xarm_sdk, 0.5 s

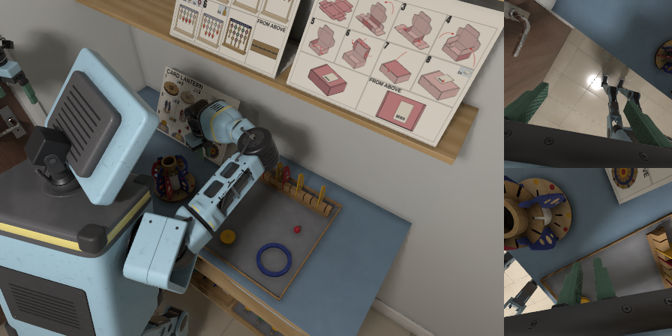R 512 -142 200, 0 1 -100, 80 -60 0, 18. L 377 414 463, 0 1 -100, 0 -100 -1, 110. Base. Camera -287 -538 1157, 63 17 -76, 26 -97 0
right.set_servo_cartesian([512.4, -141.7, 200.4, -179.8, -0.5, 53.1])
right.set_gripper_position(136)
left.set_servo_cartesian([376.9, 414.0, 462.8, -179.4, 0.1, 0.2])
left.set_gripper_position(850)
base.move(0.0, 0.0, 0.0)

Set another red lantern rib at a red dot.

right.set_servo_cartesian([539.6, -262.9, 198.4, -179.7, -0.7, 23.5])
left.set_servo_cartesian([376.8, 414.1, 462.8, -179.4, 0.1, 0.2])
base.move(-0.1, -0.1, 0.0)
